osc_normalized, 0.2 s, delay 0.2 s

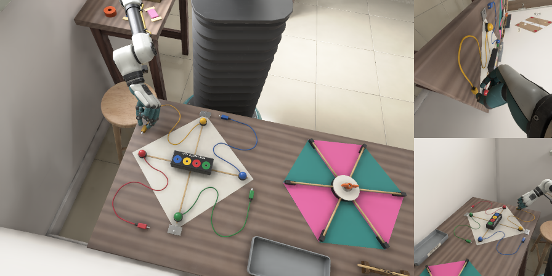R 346 -332 29, 65 -29 -70, 41 91 0, 6, tips 16 32 123, 16 62 124, 6 43 74, -10 40 66, -22 39 59. Base. Camera 795 -160 785, -46 5 -89, 4 100 4

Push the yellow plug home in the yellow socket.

[-0.002, 0.002, -0.028, 0.003, 0.016, 0.014, 0.76, 0.000, 0.000, 0.000, 0.000, 0.000, 0.000, 0.000, 0.000, 0.000, 0.000, 0.000, 0.000, 0.000, 0.000, 0.000, 0.000, 0.000, 0.000]
